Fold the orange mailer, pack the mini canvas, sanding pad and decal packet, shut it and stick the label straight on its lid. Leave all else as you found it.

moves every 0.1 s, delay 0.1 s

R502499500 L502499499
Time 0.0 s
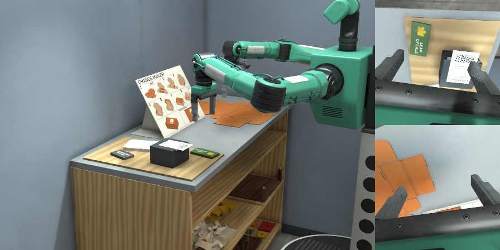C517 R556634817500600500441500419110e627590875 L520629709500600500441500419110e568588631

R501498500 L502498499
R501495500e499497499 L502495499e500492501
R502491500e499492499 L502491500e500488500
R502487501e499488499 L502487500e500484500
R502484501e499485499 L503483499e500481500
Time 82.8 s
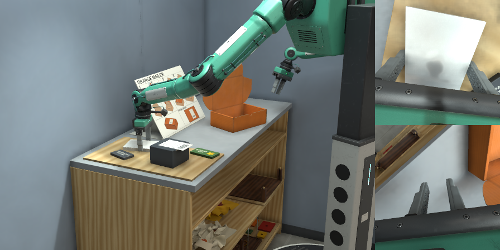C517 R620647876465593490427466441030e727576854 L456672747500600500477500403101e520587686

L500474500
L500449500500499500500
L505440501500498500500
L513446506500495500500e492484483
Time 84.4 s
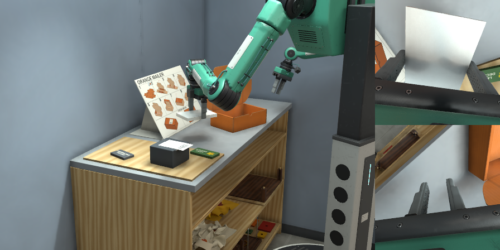C517 R620647876465593490427466441030e727576854 L519646780500600500553499415101e540604690

L546501537500490500500e520515536
L542502540501494500500e520513540
L539503542501497500500e519510542
L538502544e518507545
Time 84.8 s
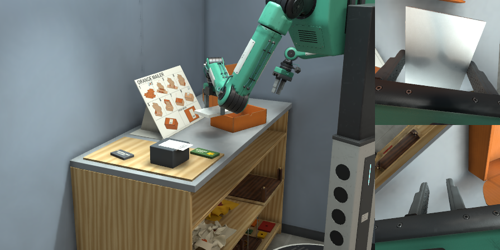C517 R620647876465593490427466441030e727576854 L539648797500600500562500421101e549609706

L536502545e518503546
L535502545500500500500e519500546
L535502545e519498546
L536502544e519496545
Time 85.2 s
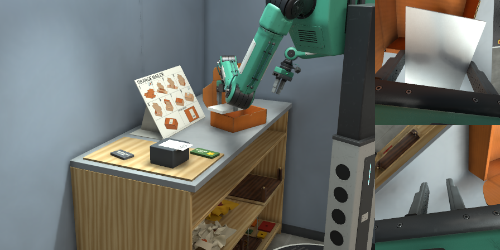C517 R620647876464593490427466441030e727576854 L553649815500600499562499422101e556610721

L536502545e521493545
L532502541e520491542
L520501525
L506499507
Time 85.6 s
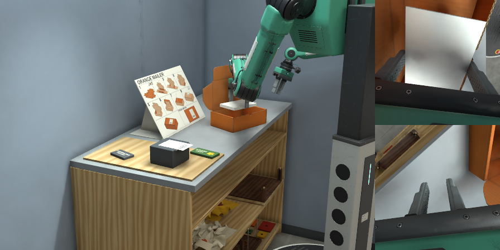C517 R621647876464593490427466441030e727576854 L568650835500600499562499422101e566607742

hold
hold
hold
hold
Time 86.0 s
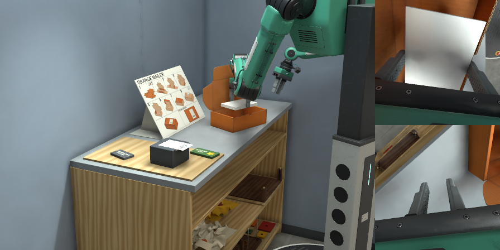C517 R620647876465593490427466441030e727576854 L568650834501600500562500422101e566607742

hold
L499500498
hold
hold
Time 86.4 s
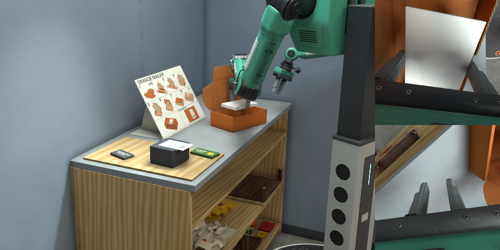C517 R620647876464593490427466441030e727576854 L568651835500600500562500422101e566607742

hold
hold
L500519499500499500500
L500540499
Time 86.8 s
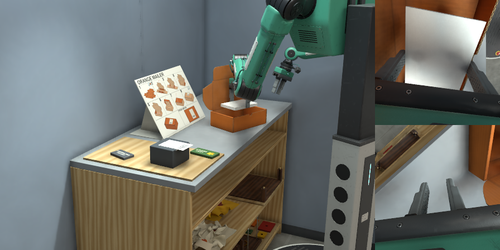C517 R620647876464593490427466441030e727576854 L568654835500600500563499422101e567607742

R500499499 L500548498500499500500
L500544498501499501500e505500502
L500531499e502499503
L500516499
